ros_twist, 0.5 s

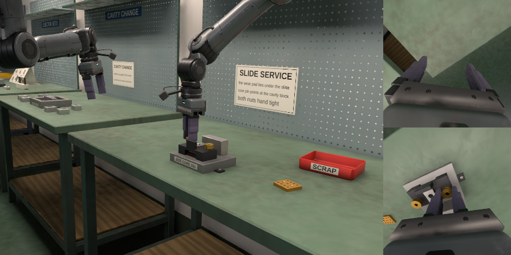R 234 -244 81, 0 0 -100, 79 62 0, 25. L 426 164 179, 11 -13 -99, -99 -6 -10, 94. Base. Camera -834 -458 336, 96 19 -20, 20 -98 2

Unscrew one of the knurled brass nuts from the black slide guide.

right_twist: {linear: {x: 0.000, y: 0.000, z: 0.000}, angular: {x: 0.00, y: 0.00, z: 0.01}}
right_gripper: {position: 0.039}
left_twist: {linear: {x: 0.000, y: 0.000, z: 0.000}, angular: {x: 0.00, y: 0.00, z: 0.00}}
left_gripper: {position: 0.094}
cmd_vel: {linear: {x: 0.000, y: 0.000}, angular: {z: 0.000}}
